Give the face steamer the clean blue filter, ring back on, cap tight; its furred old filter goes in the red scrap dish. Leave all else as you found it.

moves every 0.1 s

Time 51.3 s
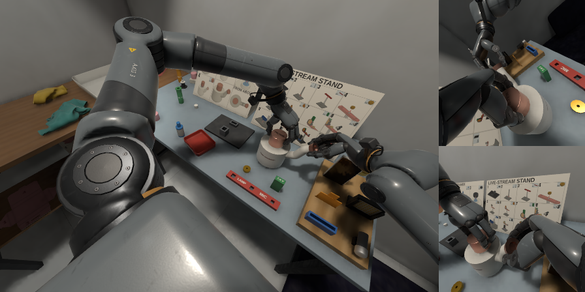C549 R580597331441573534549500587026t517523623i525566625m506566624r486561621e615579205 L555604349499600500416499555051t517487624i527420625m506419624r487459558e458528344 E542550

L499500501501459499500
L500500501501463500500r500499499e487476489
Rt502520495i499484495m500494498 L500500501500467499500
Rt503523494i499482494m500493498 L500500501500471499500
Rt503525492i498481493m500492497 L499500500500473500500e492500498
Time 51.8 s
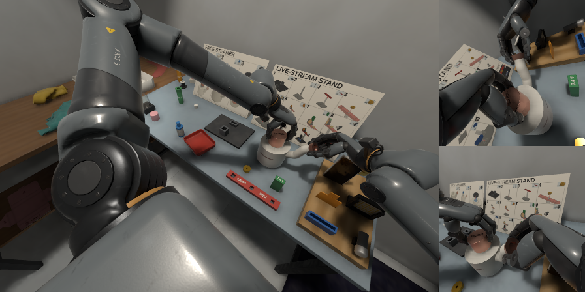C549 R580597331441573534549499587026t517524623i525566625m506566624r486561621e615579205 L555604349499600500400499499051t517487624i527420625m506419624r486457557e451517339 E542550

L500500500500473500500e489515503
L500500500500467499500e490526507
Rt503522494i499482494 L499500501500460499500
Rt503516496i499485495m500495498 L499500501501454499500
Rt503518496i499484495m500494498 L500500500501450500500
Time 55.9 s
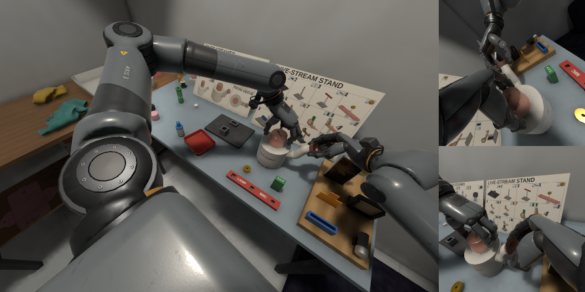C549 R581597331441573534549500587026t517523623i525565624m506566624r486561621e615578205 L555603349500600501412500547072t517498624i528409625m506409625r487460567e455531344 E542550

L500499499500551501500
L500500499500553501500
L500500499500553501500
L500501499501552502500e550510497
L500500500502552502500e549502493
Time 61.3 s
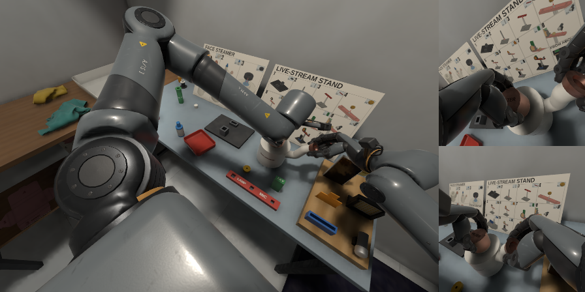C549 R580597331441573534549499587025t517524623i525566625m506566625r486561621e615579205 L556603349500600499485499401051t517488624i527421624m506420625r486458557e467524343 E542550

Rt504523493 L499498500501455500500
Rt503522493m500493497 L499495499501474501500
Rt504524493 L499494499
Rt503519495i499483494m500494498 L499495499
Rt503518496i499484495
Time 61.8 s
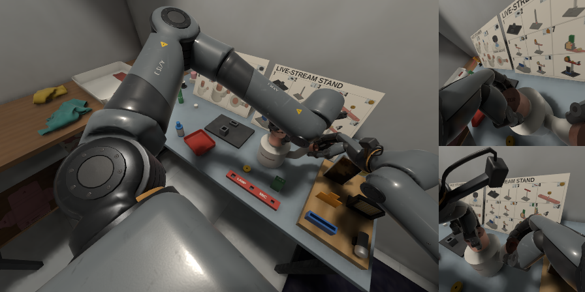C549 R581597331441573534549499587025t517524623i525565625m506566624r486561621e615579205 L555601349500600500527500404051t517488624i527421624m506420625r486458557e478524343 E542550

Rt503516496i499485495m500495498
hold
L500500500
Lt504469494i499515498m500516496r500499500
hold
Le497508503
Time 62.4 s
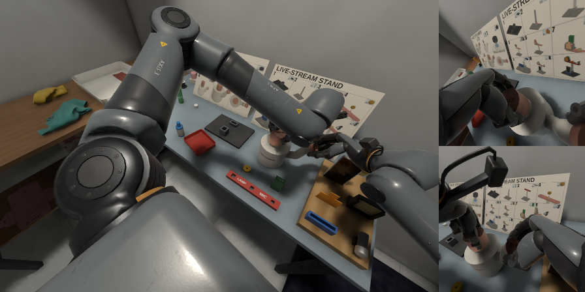C549 R581597331441573534549500587026t517523623i525565625m506566624r486561621e615579205 L555601349500600500527500404051t517488624i526421624m506420625r486457556e477524343 E542550

Le496515505
L500495499
L500484499
L496474499
L488470498
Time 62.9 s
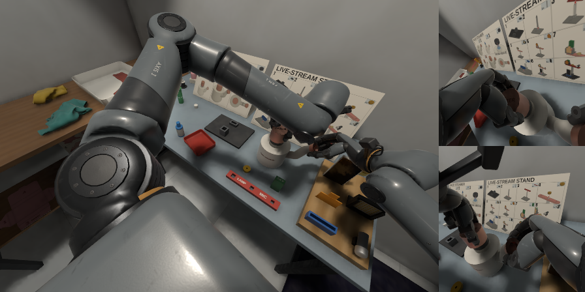C549 R580597331441573534549500587026t517523623i525565624m506566624r486561621e615579205 L555596349500600500526500404051t518488624i526421624m506420625r486457557e475526343 E542550

L476477497
L461493497
L452508497
L451520497
L461522497
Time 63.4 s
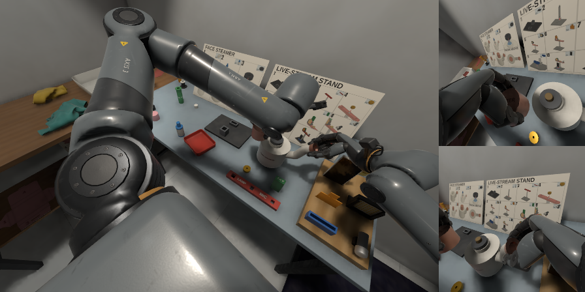C549 R581597331441573534549499587026t517523623i525565624m506566624r486561621e615579205 L535593348500600500526500404051t518488624i526421624m506420625r486457557e455525342 E542550

L479515498t502469493m500516496
L492508499
L495506499
L495506499
L494506499
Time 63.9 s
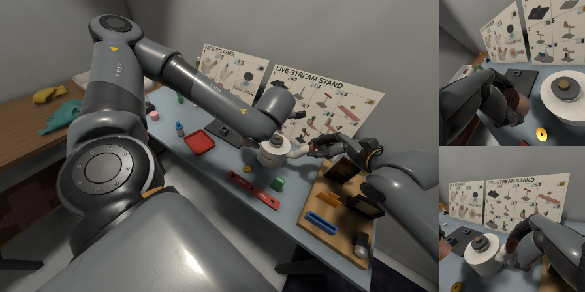C549 R580598331441573534549500587026t517523623i525565624m506566624r486561621e615579205 L527599347500600500526500404051t517488624i526421624m506420625r486457557e448527341 E542550

L494506499e494510501
L498506497500502500500e495528504
L499507496e492544506
L494506499500499500500e486552504
L490505502e487547499
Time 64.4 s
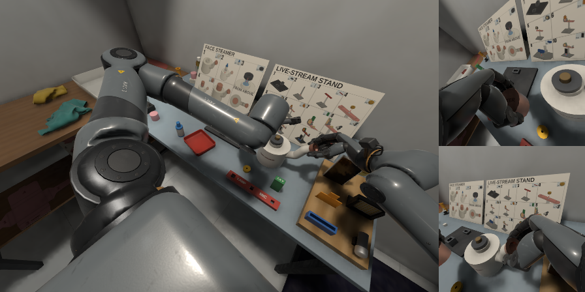C549 R580597331441573534549500587026t517523623i525565624m506566624r486561621e615579205 L526602346500600500525500403051t517488624i526421624m506420625r486457557e444544343 E542550

L492506501e489538496
L494506500e492532496
L490514499e488536492
L482531499e480541485
L480543499e478530484
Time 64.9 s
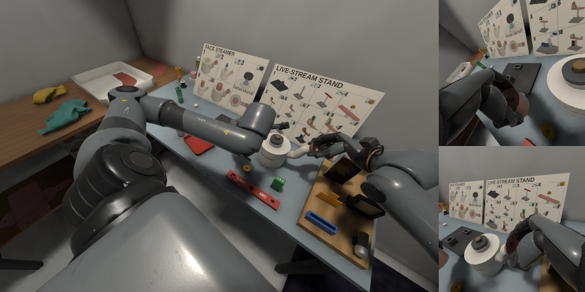C549 R580597331441573534549500587026t517523623i525565624m506566624r486561621e615578205 L519610346499600500526500403051t517488624i526421624m506420625r486457557e436564339 E542550

L486545498
L493538498
L498529499
L500521500
L499515499
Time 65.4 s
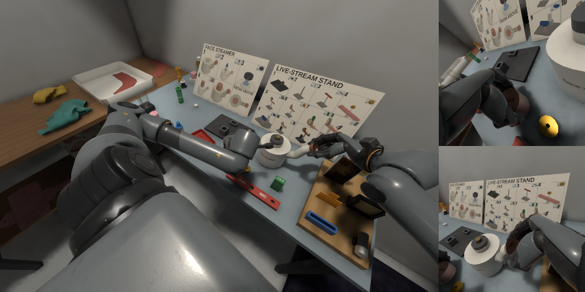C549 R580597331441573534549500587026t517523623i525565624m506566624r486561621e615578205 L515629346499600500526500403051t517488624i526421624m506420625r486457557e433572335 E542550

L499509499
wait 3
Lt501482498i499508499m500510498
Lt500498500i500501500m500501500
Lt500501500i500499500m500499500
Lt500501500i500498500m500499500
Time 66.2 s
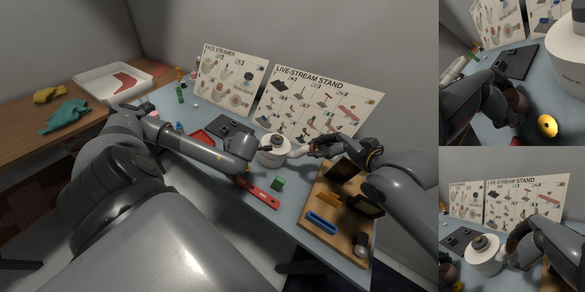C549 R581597331441573534549499587026t517523623i525565624m506566624r486561621e615579205 L515631346500600501526501403054t517490624i527420624m506418625r486457557e433573334 E542550

Lt500501500i500498500m500498500
Lt500502500i500498500m500498500
Lt500508500i501493500m500492500r500501503
Lt500511500i501488500m500488500r500501505
Lt500509500i501490500m500491500r500501505
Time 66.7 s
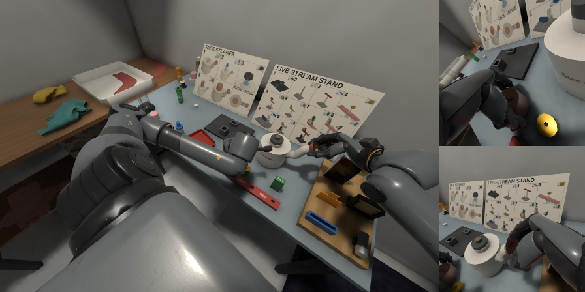C549 R581597331441573534549500587026t517523623i525565624m506566624r486561621e615578205 L515631346500600500526500403073t517498624i528410625m506408625r487458560e433573334 E542550

Lt500504500m500496500r500501505
Lr500501505
Lr500501504
L500494500r500501503
L500482500
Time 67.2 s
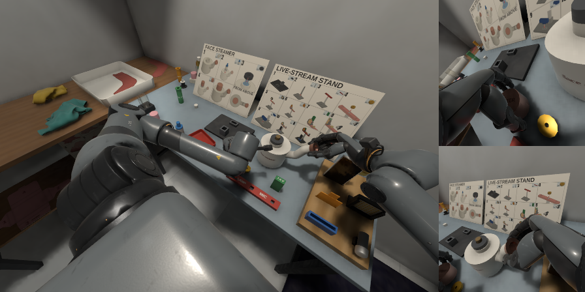C549 R581597331441573534549500587026t517523623i525565624m506566624r486561621e615578205 L515629346500600500526500403077t517500624i528407625m506406625r487460566e433573334 E542550

L501472499
L504468499
L511466500e511492508
L522466501500502500500e522496511
L528469501500506500500
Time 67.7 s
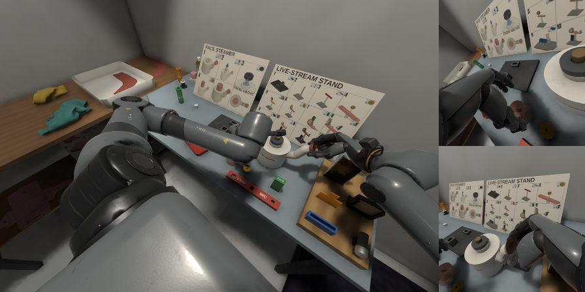C549 R581597331441573534549499587026t517523623i525565624m506566624r486561621e615579205 L522612346500600500524500403077t517500624i528407625m506406625r487460567e438569338 E542550

L528475502500512500500
L526480502500517500500
L524481501500518500500
L525482501500518500500
L526483501500518500500
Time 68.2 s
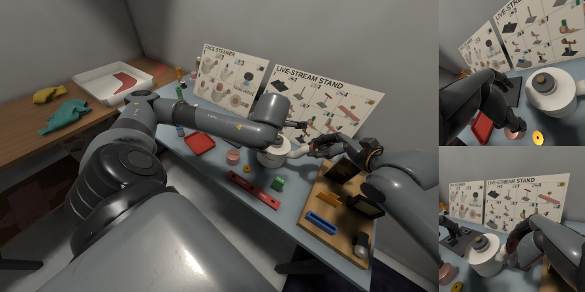C549 R581597331441573534549499587026t517523623i525565624m506566624r486561621e615579205 L537601348499600500492500400077t517500624i528407625m506406625r487460567e446566342 E542550

L527484501500518499500
L527485502500518499500
L527487502500518499500
L527488501501518499500
L525493501501516500500e512496503
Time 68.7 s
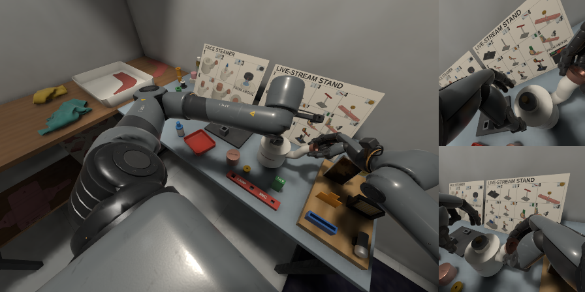C549 R581597331441573534549500587026t517523623i525565624m506566624r486561621e615579205 L552594349500600501459500409077t517500624i528407625m506406625r487460567e453564344 E542550

L519500501500512500500e507497502
L511503501500508499500
hold
L500501499
hold
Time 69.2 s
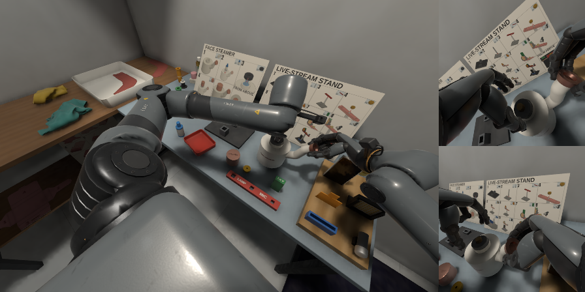C549 R581597331441573534549499587026t517523623i525565624m506566624r486561621e615579205 L556595349500600501450501413077t517500624i528407625m506406625r487460567e455563344 E542550

hold
hold
Rm500496499 L499510500t500498500i500503500m500502500
L498520501499500500500t500495500i499506500m500505500
L499522501
L500519500t500496500i500505500m500505500
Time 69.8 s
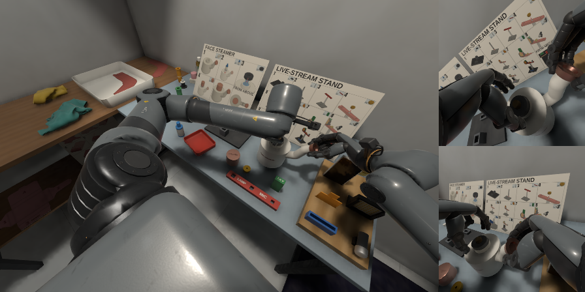C549 R581597331441573534549500587026t517523623i525565624m506566625r486561621e615579205 L556601350500600500451500413071t517498624i527411625m506409625r487460567e454566344 E542550

L500512499t500499500i500501500m500501500
Lt500494500i500504500m500503500r500500499
Lt500498500i500501500m500502500r500500501
Lt500497500i500502500r500500499
Lt500499500i500503500m500502500r500500501
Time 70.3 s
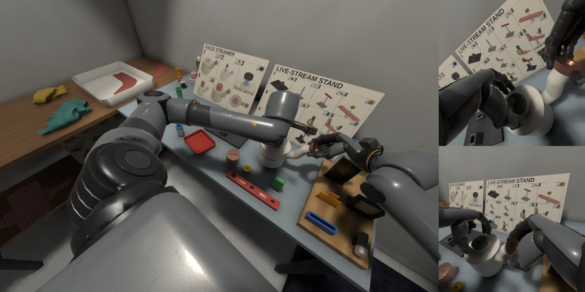C549 R581597331441573534549500587026t517523623i525565624m506566625r486561621e615579205 L556605350500600500451500413061t517492624i527415625m506414625r487460566e454568343 E542550

Lt500496500i499505500m500505500
Lt500496500i499505500m500505500
Lt500496500i500505500m500505500
Lt500496500i500505500m500505500
Lt500496500i500505500m500505500
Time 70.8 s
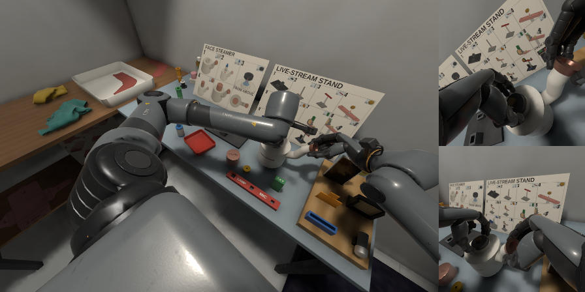C549 R581597331441573534549500587026t517523623i525565624m506566625r486561621e615579205 L556605350500600500451500413049t517487624i526423625m506421625r487460567e454568343 E542550

Lt500496500i500505500m500505500
Lt500496500i500505500m500505500
Lt500501500i500502500m500505500
Lt500501500i500499500m500505500
Lm500505500
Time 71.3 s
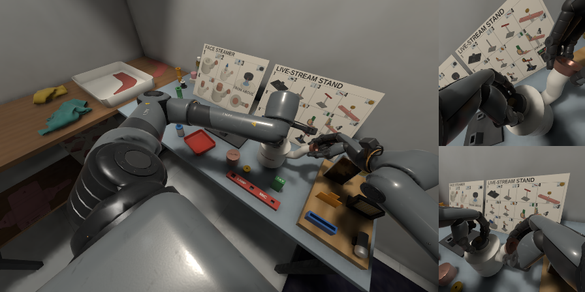C549 R581597331441573534549500587026t517523623i525565624m506566625r486561621e615579205 L556605350500600500451500413044t517487624i526426625m506428625r487460567e454568343 E542550

Lt500497500i500501500m500501500
Lt500491499i500505499m500502499r500500498
Lt500486498i499507499m500504498r500500497
L499498499t501485498i499507499m500506498
L499488499t501488498m500507498r500500497
L499477501500501500500t501491499i500505499m500506498r500500497
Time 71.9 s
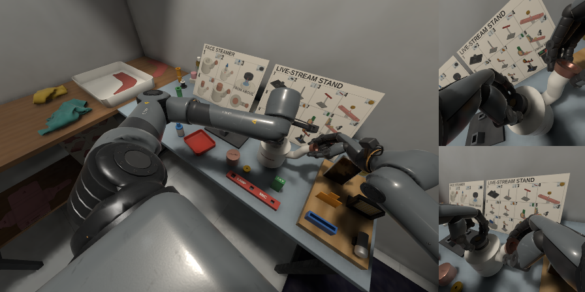C549 R580597331441573534549500587026t517523623i525565624m506566625r486561621e615579205 L555603349500600500451500413040t517484623i526427625m506428625r487460564e454567343 E542550

L498474509500502500500r500500497
L496477520500504500500r500500497
L493484533500506500500t500490499r500500497
L491492542500507500500e484485499
L490504545500508500500t500488499i500506500m500506499r500499497
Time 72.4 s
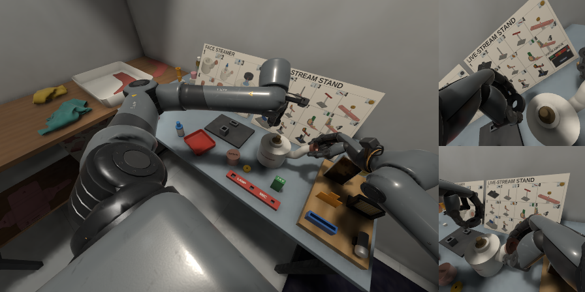C549 R581597331441573534549499587026t517523623i525565624m506566625r486561621e615578205 L552593365500600499442499419040t517485623i526428624m506428624r487460559e448559344 E542550

L491516542501509500500t501486498i500506499m500507498
L494533528501509500500i499507499
L498547511500509499500r500499499
L500551502500508499500
L500549500501508500500r500499499
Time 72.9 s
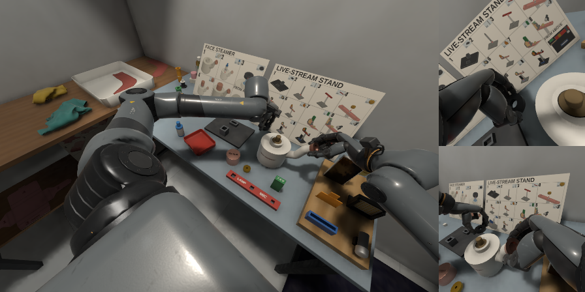C549 R581597331441573534549500587026t517523623i525565624m506566625r486561621e615578205 L550614376500600499429499429040t517484623i526428625m506428625r487458557e444564341 E542550

L500546499501507500500
L500541499500506500500t501487498i500506499
L499533499500504500500t501489499i500505499m500506499
L499525499t501490499m500505499e500508497
L500518499
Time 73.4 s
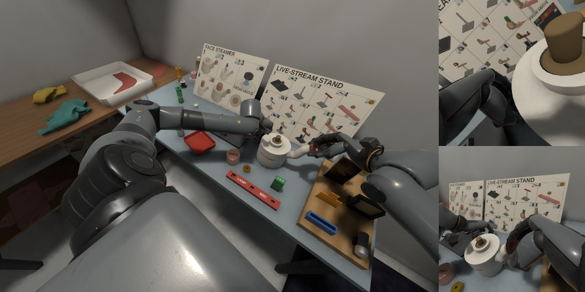C549 R581597331441573534549500587026t517523623i525565624m506566625r486561621e615579205 L550633375499600500424499435040t517485624i526428625m506428625r486458556e444573339 E542550

L500511499500500499500
hold
L500501499
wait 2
Lt501492499i500504499m500504498
Lt500497500i500501500m500501500
Lt500501500i500499500m500499500
Lt500501500i500499500m500499500
Lt500502500i500498500m500498500
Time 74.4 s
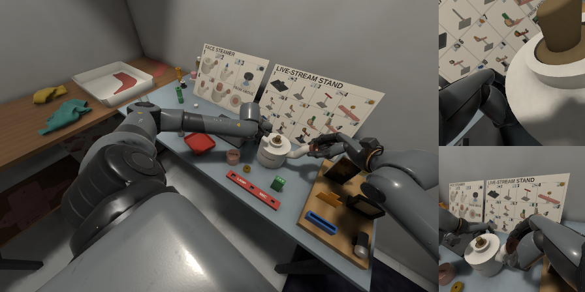C549 R581597331441573534549499587026t517523623i525565624m506566625r486561621e615579205 L550635375500600500424500435043t517486624i526426625m506427625r486458556e444574339 E542550

Lt500502500i500497500m500497500
Lt500506500i501493500m500493500r500501502
Lt500511500i501488500m500487500r500501505
Lt500512500i501488500m500487500r500500506
Lt500505500m500490500r500501505
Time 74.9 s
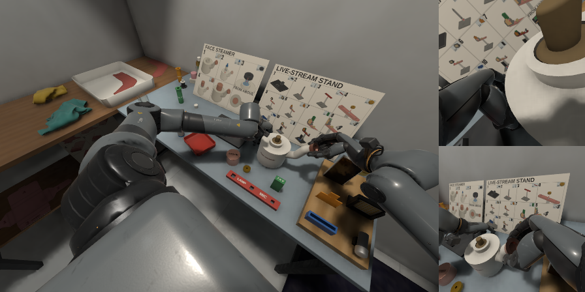C549 R581597331441573534549500587026t517523623i525565624m506566625r486561621e615579205 L550635375500600500424500435068t516498624i527413625m506414625r487458561e444574339 E542550

Lt500499500m500494500r500501505
Lm500498500r500501504
L499498500m500501500
L499488500m500501500r500500502
L500476500
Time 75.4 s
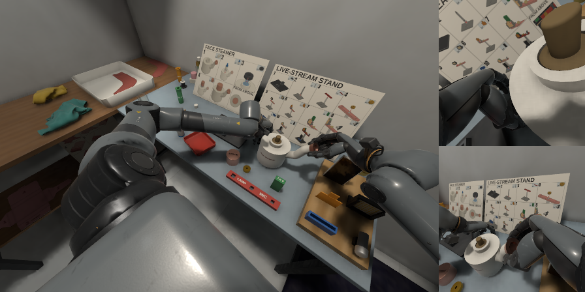C549 R581597331441573534549500587026t517523623i525565624m506566625r486561621e615579205 L550632375500600500424500435067t517495624i527412625m506411625r487459566e444573339 E542550

L500466500
L500461499
L500457498
L500454497
L501451496e498477504
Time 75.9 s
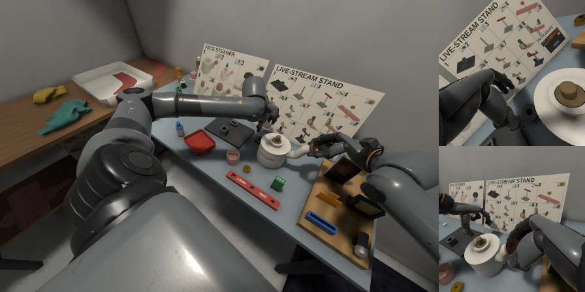C549 R581597331441573534549500587026t517523623i525565624m506566625r486561621e615578205 L550609375500600500424500435067t517495624i527412625m506411625r487460567e442564341 E542550

L502451491e500476504
L504455480e502483503
L506464468e506490503
L509481457e508496503
L510497452e511503503
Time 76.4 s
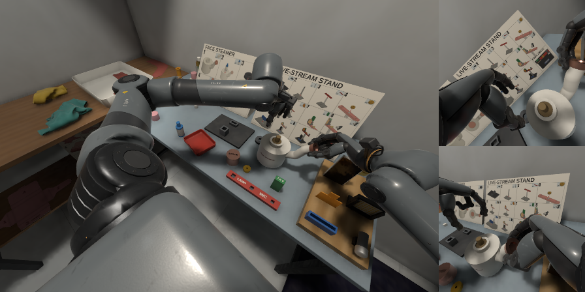C549 R581597331441573534549500587026t517523623i525565624m506566625r486561621e615578205 L554592359500600500424500435067t517495624i527412625m506411625r487459567e444556343 E542550

L508508461
L505511474
L503508486
L501503495
hold
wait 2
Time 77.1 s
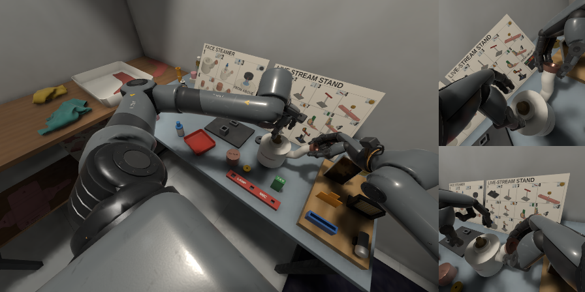C549 R581597331441573534549499587026t517523623i525565624m506566625r486561621e615578205 L556595349500600500424500435067t517495624i527412625m506411625r487459567e447559343 E542550

L500509500t500498500i500503500m500503500
L500519500t500492500i499509500m500508500
L500521500t500489500i499512500m500512500
L500518500t500489500i499512500m500512500
L500511499t500490500i499511500m500512500
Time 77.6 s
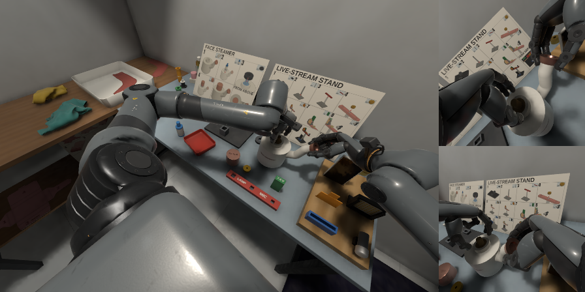C549 R581597331441573534549500587026t517523623i525565624m506566625r486561621e615578205 L556602349500600500424500435050t517487624i526421625m506420625r487459567e447563343 E542550

L500503499501501500500t500491500i500505500m500505500
Lt500498500i500504500m500504500
L499499500500500500500t500497500
Lm500503500
Li500502500
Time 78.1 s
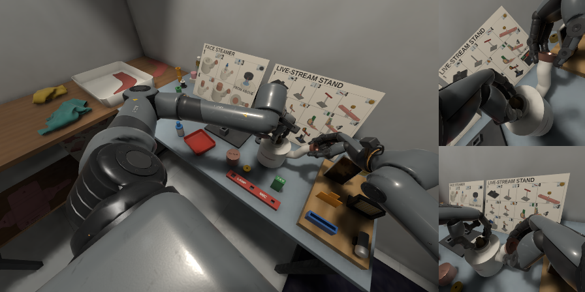C549 R581597331441573534549500587026t517523623i525565624m506566625r486561621e615578205 L556604349500600500423500436032t517478624i526430625m506430625r487459567e446563342 E542550

Lt500495500i500505500m500506500
Lt500494500
Lt500494500i500505500m500506500
Lt500495500i500505500m500506500
Lt500495500i500505500m500506500
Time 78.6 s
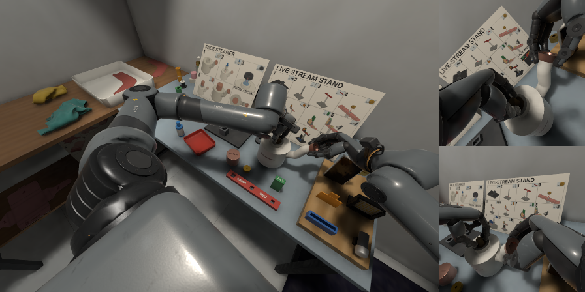C549 R581597331441573534549500587026t517523623i525565624m506566625r486561621e615578205 L556604349500600500423500436020t517472624i525435625m506436625r487459567e446563342 E542550

Lt500495500i500505500m500506500
Lt500494500i500505500m500506500
Lt500500499i500501500m500506500
Lm500504499
Lt501493498i500504499m500502498r500500499
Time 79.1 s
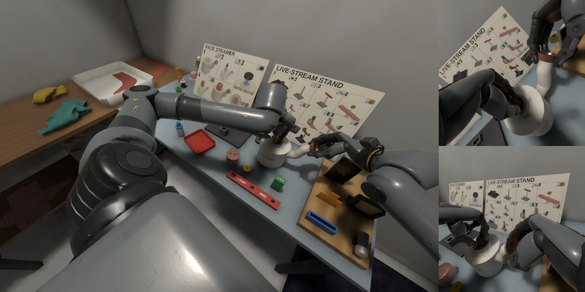C549 R581597331441573534549500587026t517523623i525565624m506566625r486561621e615578205 L556604349500600500423500436012t516471624i525439625m506445626r487459567e446563342 E542550

Lt501487497i500505498m500502498r500500497
L500498499
L500488499t501490498r500500497
L500476500i499506498r500500497
L500468500m500504498r500500497
